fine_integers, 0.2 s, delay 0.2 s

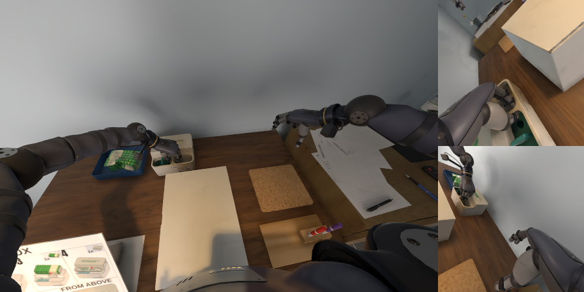R 463 -333 297, 15 8 -99, 87 47 16, 88, tips 15 -6 124, 24 96 126, 6 100 125, -10 41 67, -22 39 60. L 586 129 87, 6 5 -100, 7 100 5, 5, tips 16 -36 125, 23 -57 124, 8 -56 125, -9 -40 60, -21 -39 54. Base. Head -11 49. Camera 128 -15 679, 65 -12 -75, -19 -98 0
46332,-33251,29654,15584,26188,2135,8842,1527,-561,12435,2394,9579,12576,605,9984,12537,-1018,4051,6660,-2170,3899,6044,58601,12932,8711,1030,30833,770,480,1616,-3634,12476,2328,-5654,12422,752,-5574,12522,-945,-3994,5961,-2108,-3944,5420,0,0,0,-1879,8506

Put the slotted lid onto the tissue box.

37943,-34346,26588,11616,28643,1686,5379,1527,1371,12455,2371,7839,12558,604,8060,12533,-1021,4065,6619,-2153,3893,6008,58542,12965,8778,1032,30817,782,1665,1602,-2799,12491,2337,-6547,12475,760,-6467,12526,-951,-4003,6047,-2091,-3943,5520,1,0,5,-1875,8505
